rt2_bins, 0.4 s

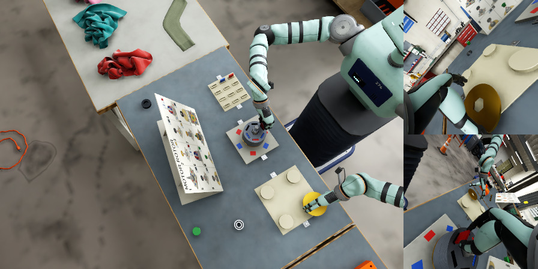R 515 -95 143, 12 0 -99, 1 100 0, 12, tips 13 22 104, 13 55 105, 6 37 53. L 485 280 44, 8 -1 -100, -100 1 -8, 81, tips 13 22 96, 17 -101 97, 3 -102 98. Base. Camera 930 186 1279, -14 -31 -94, -86 50 -4

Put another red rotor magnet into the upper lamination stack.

0 129 129 121 127 130 126 255 128 128 128 128 128 128 128 128 128 128 128 128 128 128 128 0 128 128 128 128 128 128 128 128 128 128 128 128
